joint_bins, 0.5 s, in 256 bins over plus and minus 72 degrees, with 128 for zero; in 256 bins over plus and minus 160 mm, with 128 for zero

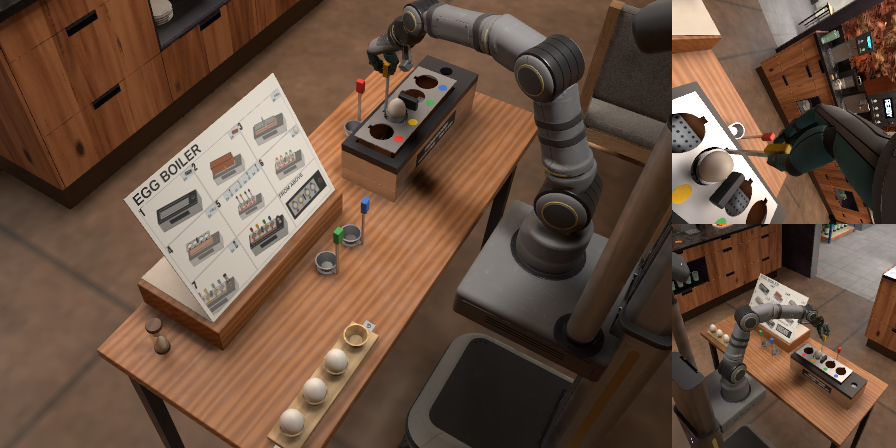R joints -2 16 -23 93 8 35 -33, 541 -163 259, -5 -31 -95, 100 5 -7, 9, tips 12 27 104, 17 49 105, 3 48 105. Torso joints 548. Base. Camera -34 925 1180, 35 -54 -77, -84 -54 -1

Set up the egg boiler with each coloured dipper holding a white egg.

132 135 132 139 133 111 124 0 128 128 128 128 128 128 128 128 128 128 128 128 128
